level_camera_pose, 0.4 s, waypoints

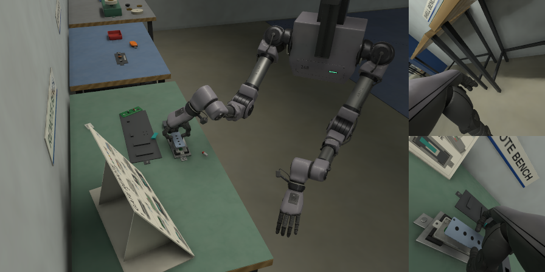R -110 839 1208, -7 98 17, -99 -5 -13, 19, tips 16 22 109, 23 69 110, 5 44 68, -12 41 60, -27 38 55. L 315 1077 977, 0 100 0, 40 0 92, 96, tips 15 12 123, 26 -105 124, 5 -106 125, -16 -106 122, -40 -102 103. Base. Camera 1673, 0 57 82, 100 0 0
R472710552493598517401495487019t500500500i500500500m500500500r500500500l500500500 L579769494500600500540500592096t500500500i500500500m500500500r500500500l500500500 B500500500

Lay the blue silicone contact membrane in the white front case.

R473711551493598517401495487004t500503499i500497499
